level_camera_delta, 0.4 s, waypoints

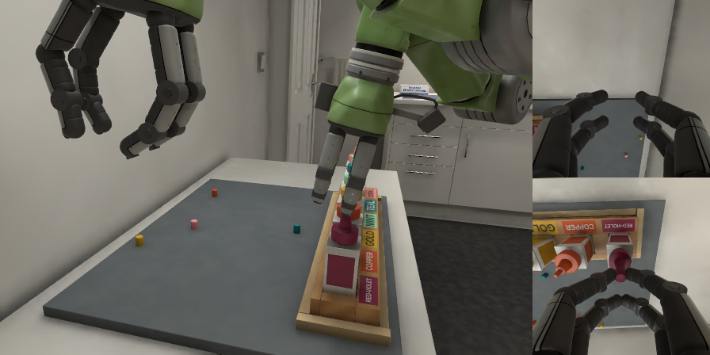R 89 171 452, -20 98 3, -26 -2 -97, 8, tips 18 -12 146, 18 12 146, -18 6 144, -18 -6 144. L -121 58 307, -25 97 -2, -95 -24 20, 33, tips 18 24 147, 18 -24 147, -18 -24 146, -18 24 147. Base. Camera 355, 0 31 95, 100 -2 0

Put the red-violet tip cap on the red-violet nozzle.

R500502499500500500492t500509496i500487495m500493497r500507497 L500500500500500500501i500499500m500500500r500500500 B500500500
